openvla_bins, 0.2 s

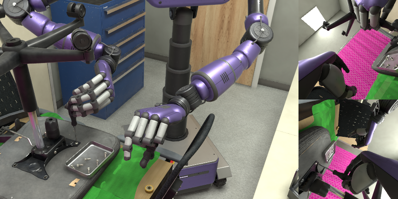R -290 31 1270, -73 50 -45, 66 37 -66, 26, tips 27 56 218, 37 107 219, 7 108 218, -21 102 213, -48 106 191. L -43 200 1134, -34 91 -24, 52 40 76, 45, tips 27 -33 218, 27 -132 220, 11 -76 130, -17 -71 116, -37 -68 104. Camera 1605, 2 -86 -52

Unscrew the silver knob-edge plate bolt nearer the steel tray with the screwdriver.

128 128 127 128 153 144 17 128 128 128 128 128 128 128 128 128 128 128 128 128 128 128 128 128 128 128 128 128 68 128 128 128 128 128 128 128 128 128 128 128 128 128 128 128
